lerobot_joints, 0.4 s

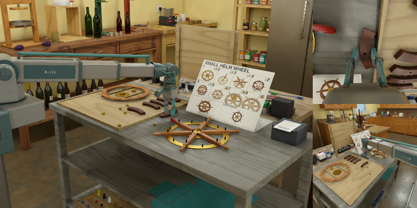R joints 21 84 163 163 0 -84 -22, 778 -279 20, 0 0 -100, -1 100 0, 33. Torso joints 606. Camera -557 -1486 703, 67 66 -33, 70 -72 0
{"j1.pos": 20.9, "j2.pos": 83.5, "j3.pos": 162.5, "j4.pos": 162.5, "j5.pos": -0.2, "j6.pos": -83.7, "j7.pos": -21.6, "grip.pos": 35, "t1.pos": 606.1}

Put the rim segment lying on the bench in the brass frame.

{"j1.pos": 20.9, "j2.pos": 83.5, "j3.pos": 162.4, "j4.pos": 162.5, "j5.pos": -0.2, "j6.pos": -83.7, "j7.pos": -21.6, "grip.pos": 18, "t1.pos": 606.1}
